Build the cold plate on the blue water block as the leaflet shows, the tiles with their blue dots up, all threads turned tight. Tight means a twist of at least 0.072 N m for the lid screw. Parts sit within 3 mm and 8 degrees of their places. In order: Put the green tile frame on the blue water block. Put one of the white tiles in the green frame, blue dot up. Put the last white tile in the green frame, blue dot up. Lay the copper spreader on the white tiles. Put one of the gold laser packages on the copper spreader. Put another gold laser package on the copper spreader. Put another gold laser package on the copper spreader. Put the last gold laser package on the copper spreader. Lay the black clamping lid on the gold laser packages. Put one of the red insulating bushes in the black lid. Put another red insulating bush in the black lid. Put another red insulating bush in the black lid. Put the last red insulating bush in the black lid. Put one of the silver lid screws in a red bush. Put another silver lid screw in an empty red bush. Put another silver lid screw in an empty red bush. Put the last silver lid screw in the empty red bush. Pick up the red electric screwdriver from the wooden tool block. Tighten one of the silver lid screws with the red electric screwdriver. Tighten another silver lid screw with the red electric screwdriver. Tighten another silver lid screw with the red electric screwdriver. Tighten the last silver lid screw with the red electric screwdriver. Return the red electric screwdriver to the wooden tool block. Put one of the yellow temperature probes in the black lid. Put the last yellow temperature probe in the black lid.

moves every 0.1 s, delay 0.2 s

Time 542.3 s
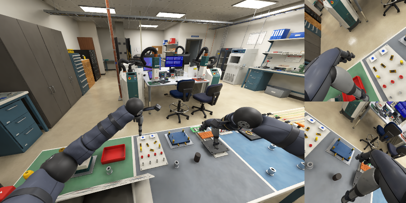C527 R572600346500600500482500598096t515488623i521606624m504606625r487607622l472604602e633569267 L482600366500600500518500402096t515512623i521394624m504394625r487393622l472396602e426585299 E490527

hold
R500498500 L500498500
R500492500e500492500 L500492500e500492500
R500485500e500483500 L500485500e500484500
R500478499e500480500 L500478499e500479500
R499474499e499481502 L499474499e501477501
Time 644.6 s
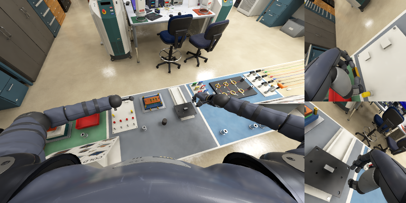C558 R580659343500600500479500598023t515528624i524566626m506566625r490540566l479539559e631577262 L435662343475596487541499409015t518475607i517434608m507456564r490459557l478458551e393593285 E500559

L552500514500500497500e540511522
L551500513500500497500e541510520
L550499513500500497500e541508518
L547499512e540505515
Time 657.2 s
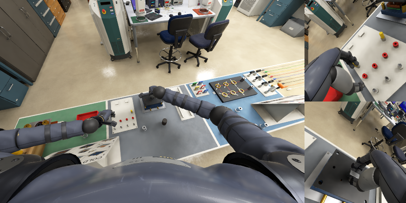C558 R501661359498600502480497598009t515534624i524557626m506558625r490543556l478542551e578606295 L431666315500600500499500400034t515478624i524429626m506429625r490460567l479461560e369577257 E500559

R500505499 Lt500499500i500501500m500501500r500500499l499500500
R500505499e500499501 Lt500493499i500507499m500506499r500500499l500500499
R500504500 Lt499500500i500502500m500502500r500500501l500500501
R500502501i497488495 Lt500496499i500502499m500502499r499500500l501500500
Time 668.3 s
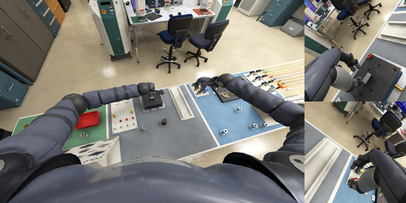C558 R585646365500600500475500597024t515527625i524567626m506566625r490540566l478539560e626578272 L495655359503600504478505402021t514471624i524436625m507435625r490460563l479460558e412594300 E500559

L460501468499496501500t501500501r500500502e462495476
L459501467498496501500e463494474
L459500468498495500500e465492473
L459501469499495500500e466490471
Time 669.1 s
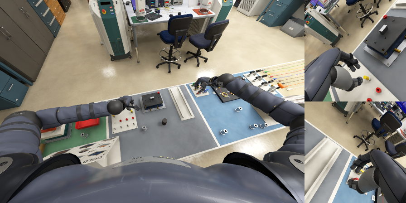C558 R585645365500600500475500597024t515527625i524567626m506566625r490540566l478539560e626578272 L459655331501600502492502400021t515471625i524436625m507435625r490460566l479461559e381586276 E500559

L471513477499497501500
L478520483499497501500
L487524490499498500500
L494524496e502505499
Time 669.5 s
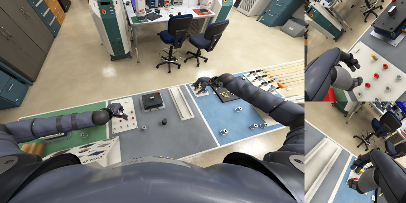C558 R585645365500600500475500597024t515527625i524567626m506566625r490540566l478539560e627578272 L445659320500600501497501400021t515471625i524436625m507435625r490460566l479461559e373582265 E500559

L498520499
L500515500
L501508500
hold
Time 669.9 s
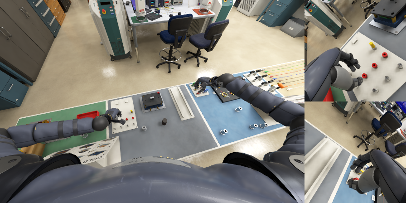C558 R585645365500600500475500597024t515527625i524567626m506566625r490540566l478539560e626578272 L442668318500600500499500400021t515471625i524436625m507435625r490460566l479461559e374585264 E500559

L500500500
hold
L500501500
L499506500
L500511500
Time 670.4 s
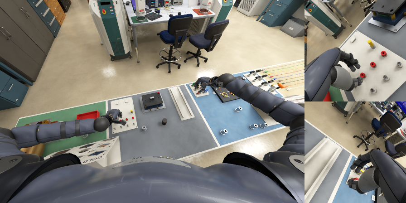C558 R585645365500600500475500597024t515527625i524567626m506566625r490540566l478539560e626578272 L442670318500600500498500400021t515471625i524436625m507435625r490460566l479461559e375585265 E500559

L500513500
L500512499
L500510499
L500508500
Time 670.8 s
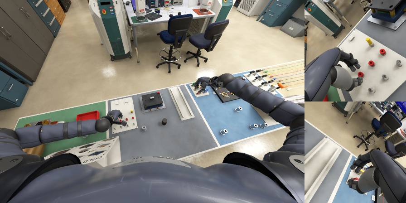C558 R585645365500600500475500597024t515527625i524567626m506566625r490540566l478539560e626578272 L442675318500600500499500400021t515471625i524436625m507435625r490460566l479461559e376588265 E500559

hold
hold
hold
Lt500494500i499505500m500505500
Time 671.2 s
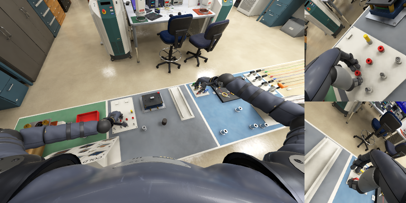C558 R585645365500600500475500597024t515527625i524567626m506566625r490540566l478539560e626578272 L442677318500600500498500400021t515471625i524436625m507435625r490460566l479461559e377589265 E500559

hold
Lt500494500i500505500m500505500
Lt500494500i500505500m500506500
Lt500496500i500505500m500505500
Lt500499499i500506500m500503500
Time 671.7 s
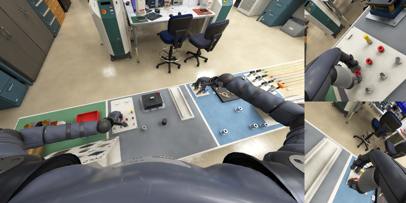C558 R585645365500600500475500597024t515527625i524567626m506566625r490540566l478539560e626578272 L442677318500600500498500400010t515465625i524440626m507440625r490460566l479461559e377589265 E500559

Lt500494498i500502499m500502499
Lt501489496i499503498m499503497r500499498l500500498
Lt501485495m499504497r500500497
Lt501487496i499504498m499505497l501500497
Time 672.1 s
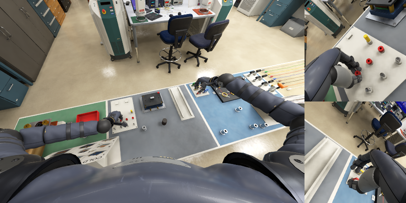C558 R585645365500600500475500597024t515527625i524567626m506566625r490540566l478539560e626578272 L442677318500600500498500400007t515465625i524444626m507442626r490460566l479461559e377589265 E500559

L500496500t501489497i499505498m500505498r500500497l501499497
L500490501r500500497
L501479501t500490497l500500498
L502466501499499500500r500500497l500500498
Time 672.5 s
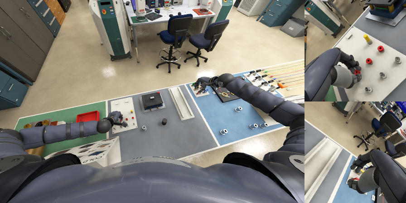C558 R585645365500600500475500597024t515527625i524567626m506566625r490540566l478539560e626578272 L442676318500600500499500400006t515463624i524442625m506442625r490460562l479460556e376588264 E500559

L511462505e497487509
L526467512498500500500r500499497l500499498
L539478518497501501500
L546490521497500501500
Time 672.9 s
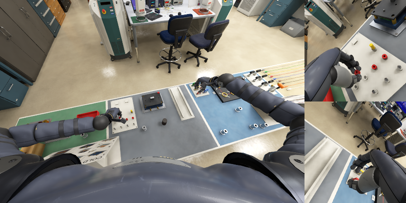C558 R585645365500600500475500597024t515527625i524567626m506566625r490540566l478539560e627578272 L446662320500600499500499400006t515463624i524443625m506442625r490460559l479460554e376584269 E500559

L548497523497500500500r499499499l500499498e537520537
L548499522497500500500e540517537
L548500522497500500500e542515534
L548500522497500500500r500499499e544514530
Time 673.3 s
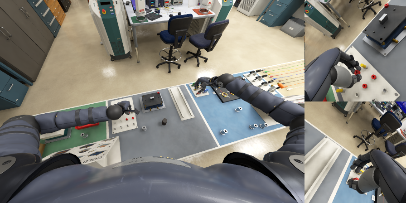C558 R585646365500600500475500597024t515527625i524567626m506566625r490540566l478539560e626578272 L465658328500600495499495400006t515463624i524443625m506442625r490459557l478459552e391593284 E500559

L548499522497500500500e545510527
L548500522498500500500e546508525
L546500521498500500500e545505521
L542500519498500500500e543503517
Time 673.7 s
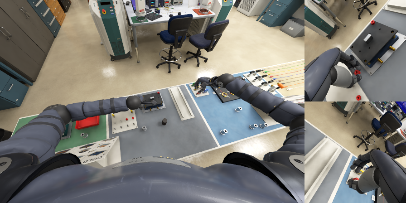C558 R585646365500600500476500597024t515527625i524567626m506566625r490540566l478539560e626578272 L487658338500599489499489401006t515463624i524443625m506442625r490458556l478459551e412598297 E500559

L538499518498500500500e540500514
L535499516e537499511
L531500514499500499500e533498509
L528502512
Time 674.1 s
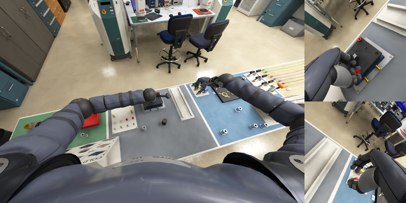C558 R585646365500600500475500597024t515527625i524567626m506566625r490540566l478539560e626578272 L505658346499599486499486401006t515463624i524443625m506442625r490458556l478459551e430598303 E500559

L523504511
L518506509500500500500
L512508506
L506509502
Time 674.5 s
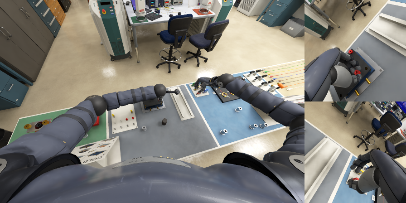C558 R585646365500600500475500597024t515527625i524567626m506566625r490540566l478539560e626578272 L516660351500599484499484401006t515463624i524443625m506442625r490458556l478459551e442598305 E500559

L502508500
L500504500
hold
hold
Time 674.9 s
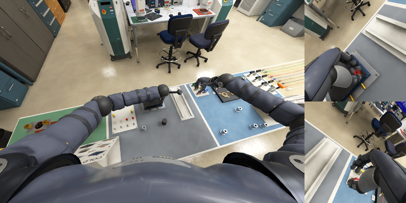C558 R585646365500600500475500597024t515527625i524567626m506566625r490540566l478539560e626578272 L519663352500599484499484401006t515463624i524443625m506442625r490458556l478459551e445599304 E500559

hold
L501502498
L501504498
L501504498
hold
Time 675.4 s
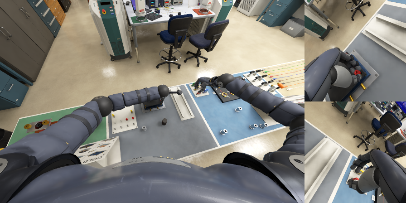C558 R585646365500600500475500597024t515527625i524567626m506566625r490540566l478539560e626578272 L519664352500599484499484401006t515463624i524443625m506442625r490458556l478459551e445599304 E500559

L500501501
L500501502
L500501502502500500500
L500500501504500500500
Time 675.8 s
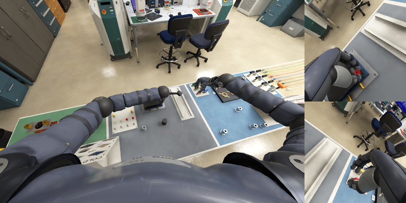C558 R585646365500600500475500597024t515527625i524567626m506566625r490540566l478539560e626578272 L519665352500599484499484401006t515463624i524443625m506442625r490458556l478459551e445599304 E500559

L499501498508500500500
L499501496512500500500
L500502496512500500500
L500502497510500500500
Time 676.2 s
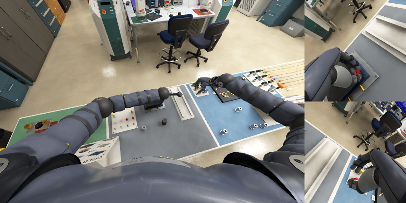C558 R585646365500600500475500597024t515527625i524567626m506566625r490540566l478539560e626578272 L519665352500600493499493400006t515463625i524443625m506442625r490458556l478459551e443601302 E500559

L500502498
L500502499502500500500
hold
hold
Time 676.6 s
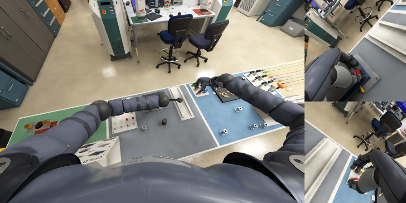C558 R585646365500600500475500597024t515527625i524567626m506566625r490540566l478539560e626578272 L519665352500600505499505400006t515463624i524443625m506442625r490458556l478459551e443603301 E500559

L500499501493500500500e501494505
L500497502488500500500
L500495503486500500500
L500495502487500500500
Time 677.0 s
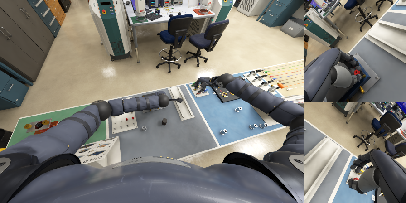C558 R585646365500600500475500597024t515527625i524567626m506566625r490540566l478539560e626578272 L519665352500600500499500400006t515463624i524443625m506442625r490458556l478459551e443601303 E500559

L500496501492500500500
L500498500497500500500
hold
hold
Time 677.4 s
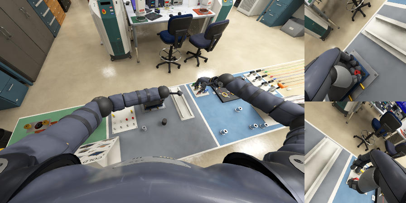C558 R585646365500600500475500597024t515527625i524567626m506566625r490540566l478539560e626578272 L519663352500599485499485401006t515463624i524443625m506442625r490458556l478459551e445599304 E500559

L499500499502500501500
L499501499503500502500
L500502499503501503500
L500502499503501503500
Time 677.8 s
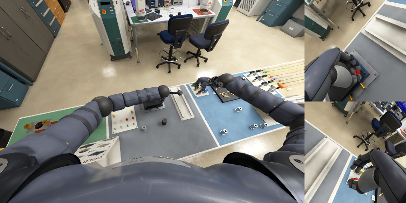C558 R585646365500600500475500597024t515527625i524567626m506566625r490540566l478539560e626578272 L519663352499599486499486401006t515463624i524443625m506442625r490458556l478459551e445599304 E500559

L500502499503500502500i498506498r500499500
L500502500
L500502500500500500500
L500502500
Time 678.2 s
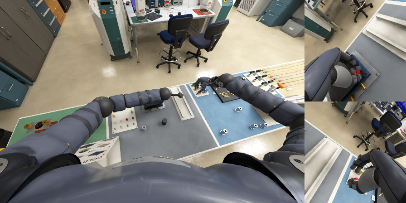C558 R585646365500600500475500597024t515527625i524567626m506566625r490540566l478539560e626578272 L519664351495599490499490400006t515463624i524443625m506442625r490457556l478459551e446599304 E500559

L501501500
L502500500
L501500501
L500501502
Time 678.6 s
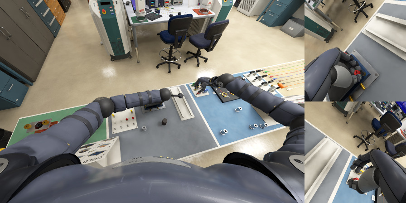C558 R585646365500600500475500597024t515527625i524567626m506566625r490540566l478539560e626578272 L519665352495599490499490401006t515463624i523443625m506442625r490457556l478459551e446600303 E500559

L499501502501500500500
L499501501503500500500
L500501499506500500500
L500501497509500500500
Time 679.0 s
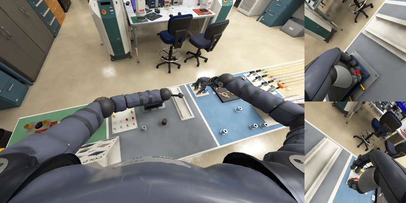C558 R585646365500600500475500597024t515527625i524567626m506566625r490540566l478539560e626578272 L519665352495599491499491400006t515463625i523443625m506442625r490457556l478459551e446600303 E500559

L499502497509500500500e496502498
L499502497508500500500
hold
L500501499
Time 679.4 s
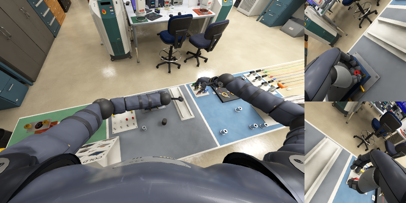C558 R585646365500600500475500597024t515527625i524567626m506566625r490540566l478539560e626578272 L519666352496600503499503400006t515463625i523443625m506442625r490457556l478459551e445601302 E500559

hold
hold
L500500500t500495498i500503499m500503499
Lt500501500i500501500m500501500
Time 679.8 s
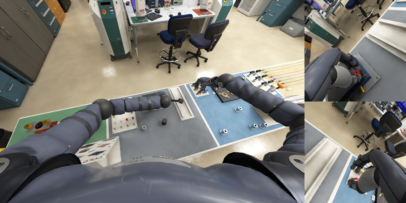C558 R585646365500600500475500597024t515527625i524567626m506566625r490540566l478539560e626578272 L519666352495600506499506400006t515463625i523443625m506442625r490457556l478459551e445601302 E500559

L500499500t500501500i500498500m500498500
L500498500t500502500i500497500m500497500
L500492500t500503500i500495500m500496500
L498485499t500507500i500493500m500493500r500501502l500501501
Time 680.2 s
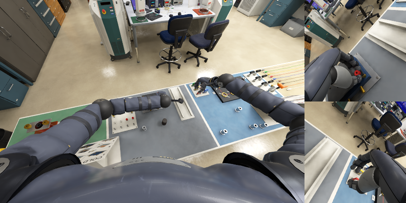C558 R585646365500600500475500597024t515527625i524567626m506566625r490540566l478539560e626578272 L519665352495600505499505400010t515466625i524441625m506441625r490457556l478459551e445601302 E500559

L488479495t500505500i500495500m500496500r500502504l501503503
L477476489r500501503l501502505
L464483484499500499500r500501506e459495499
L454493479r500501505e451497493
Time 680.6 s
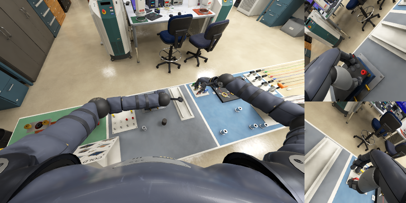C558 R585646365500600500475500597024t515527625i524567626m506566625r490540566l478539560e626578272 L514657349495600506499506400021t515471625i524435625m506435625r490459559l479461554e437600303 E500559

L450499477499500499500r500501505l500499503e448498487
L450501476498500499500r500500502l500500503e449496483
L451501477r500500502e450493480
L451501477498500499500e451491477
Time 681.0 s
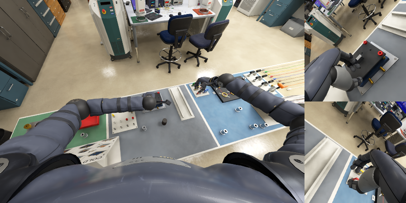C558 R585645365500600500475500597024t515527625i524567626m506566625r490540566l478539560e627578272 L494655340497600504499504400021t515471625i524435625m506435625r490460565l479460558e415598298 E500559

L451500476l500500501e452488475
L451500477498500499500e454485472
L452502478e457482470
L455504479e462482470
